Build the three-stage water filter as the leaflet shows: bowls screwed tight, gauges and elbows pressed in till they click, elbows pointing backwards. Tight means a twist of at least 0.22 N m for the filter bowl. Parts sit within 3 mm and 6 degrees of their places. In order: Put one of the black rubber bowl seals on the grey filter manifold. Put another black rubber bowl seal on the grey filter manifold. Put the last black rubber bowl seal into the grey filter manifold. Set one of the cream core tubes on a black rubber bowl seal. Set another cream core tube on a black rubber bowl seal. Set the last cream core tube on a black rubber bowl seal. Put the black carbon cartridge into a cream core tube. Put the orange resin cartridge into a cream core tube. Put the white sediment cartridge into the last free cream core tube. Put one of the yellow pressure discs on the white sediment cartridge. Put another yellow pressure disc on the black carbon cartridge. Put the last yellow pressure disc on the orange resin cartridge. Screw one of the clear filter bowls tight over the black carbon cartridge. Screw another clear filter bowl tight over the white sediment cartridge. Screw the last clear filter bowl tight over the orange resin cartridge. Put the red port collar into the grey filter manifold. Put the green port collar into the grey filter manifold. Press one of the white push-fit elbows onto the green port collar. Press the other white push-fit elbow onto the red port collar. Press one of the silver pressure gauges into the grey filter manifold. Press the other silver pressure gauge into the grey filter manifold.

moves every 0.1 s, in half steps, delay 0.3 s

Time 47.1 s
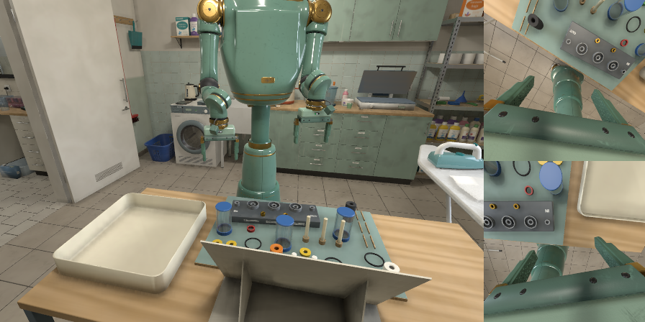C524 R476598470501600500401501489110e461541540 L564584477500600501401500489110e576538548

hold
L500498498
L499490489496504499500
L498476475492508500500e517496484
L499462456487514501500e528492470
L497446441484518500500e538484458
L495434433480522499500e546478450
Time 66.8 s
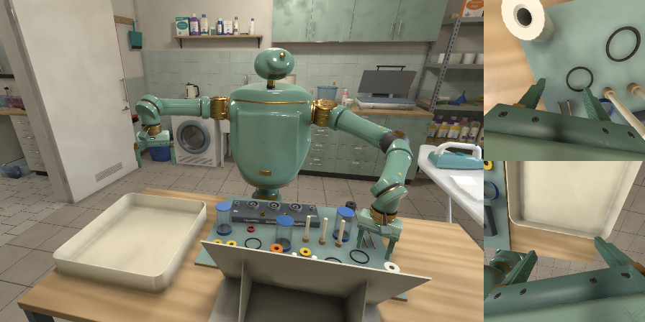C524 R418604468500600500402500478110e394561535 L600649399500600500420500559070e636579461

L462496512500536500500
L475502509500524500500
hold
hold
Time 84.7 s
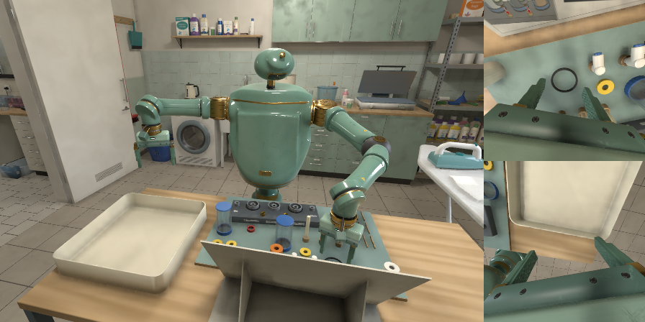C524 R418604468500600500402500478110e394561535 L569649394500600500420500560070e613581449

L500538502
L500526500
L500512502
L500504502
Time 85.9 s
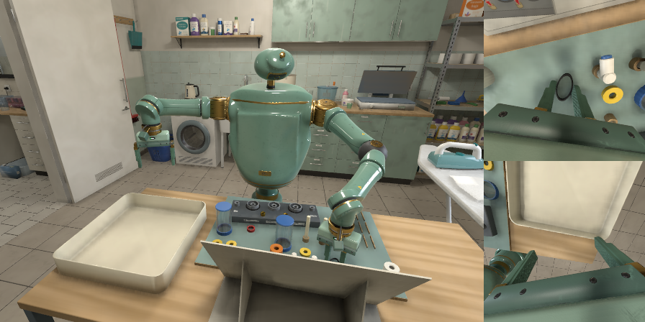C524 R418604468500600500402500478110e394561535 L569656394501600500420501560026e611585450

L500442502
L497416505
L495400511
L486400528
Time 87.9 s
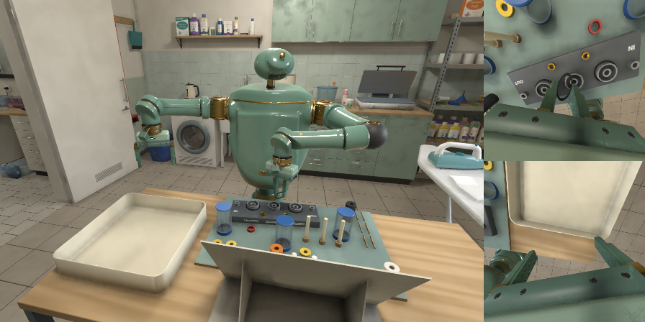C524 R418604468500600500402500478110e394561535 L533631456501600500420501560026e605566446

hold
L500500500
hold
L500500500
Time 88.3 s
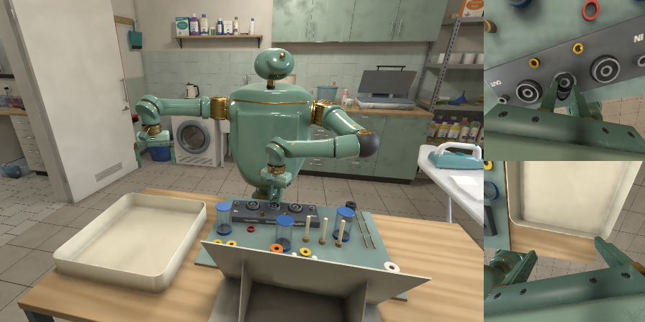C524 R418604468500600500402500478110e394561535 L530641461500600500420500560026e600574445

L500508500
L500516500
L502516500
L502512500
hold
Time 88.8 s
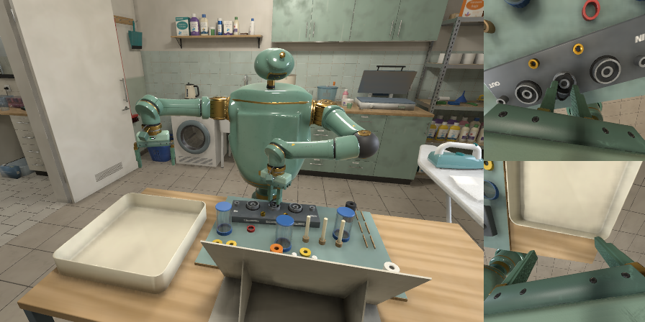C524 R418604468500600500402500478110e394561535 L530642460500600500420500560026e600574445

hold
hold
hold
L500500502500500500536
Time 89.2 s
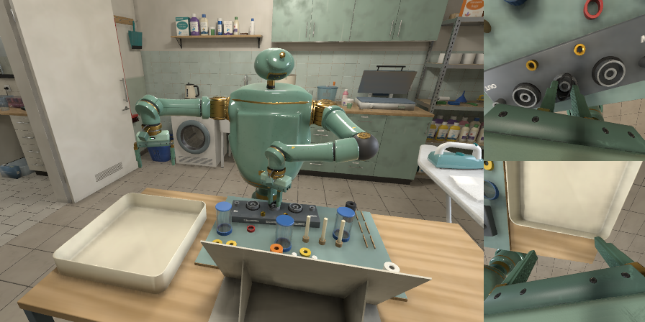C524 R418604468500600500402500478110e394561535 L530644460500600500420500560026e600576445

hold
hold
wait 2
L500502500
L500506500
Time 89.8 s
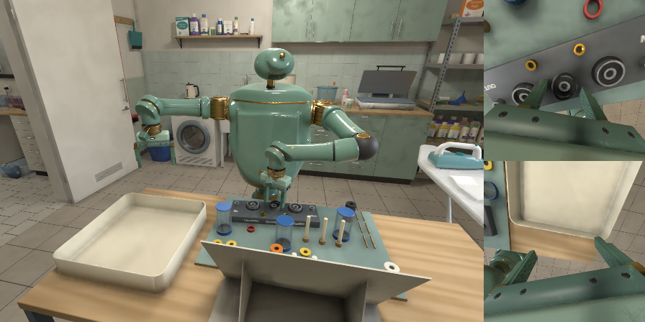C524 R418604468500600500402500478110e394561535 L530644460500600500420500560062e600576445

L502508500
L502506500
L500506500
L500506500
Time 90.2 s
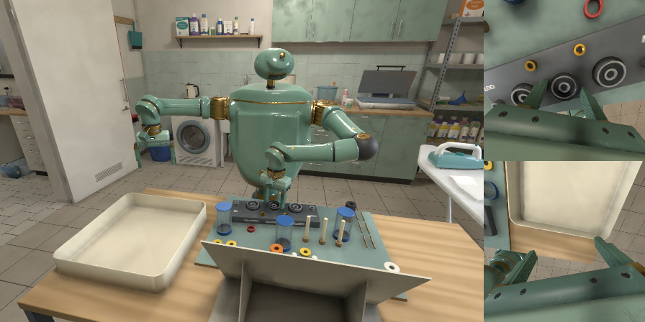C524 R418604468500600500402500478110e394561535 L530645460500600500420500560062e600577446

L500506502
L500506502
hold
hold
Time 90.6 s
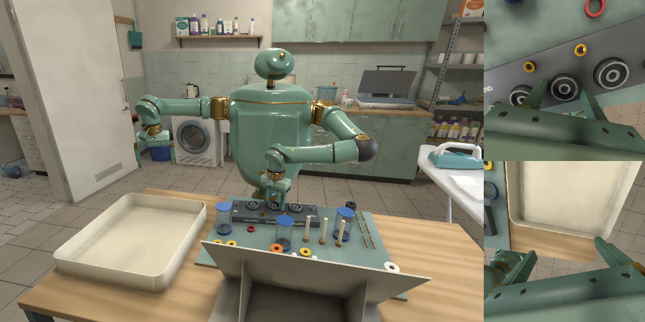C524 R418604468500600500402500478110e394561535 L530647460500600500420500560062e600578446

L502500500
hold
hold
hold
L500474498500500500506e502488498
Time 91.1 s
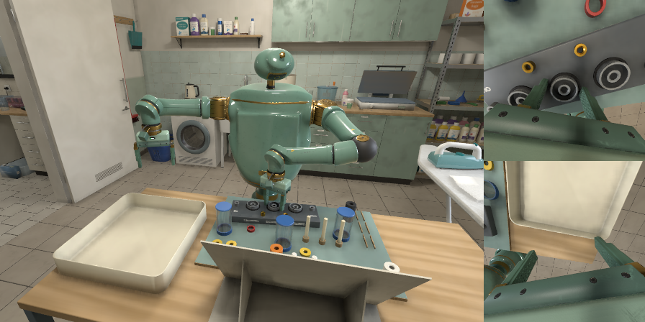C524 R418604468500600500402500478110e394561535 L530647460500600500420500560062e600578446

L506448493e509470496
L516432475
L528426457
L539440437
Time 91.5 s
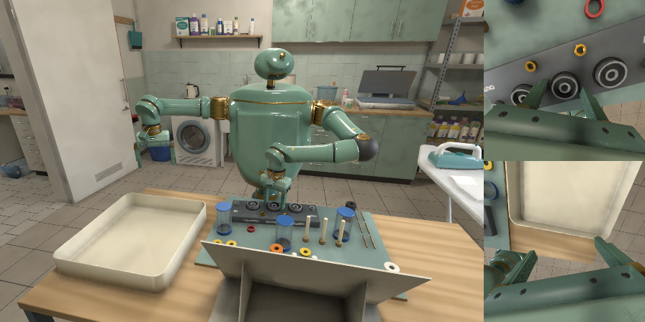C524 R418604468500600500402500478110e394561535 L530644460500600500420500560068e600578446

L546460424
L550472415
L552478413
L552480415
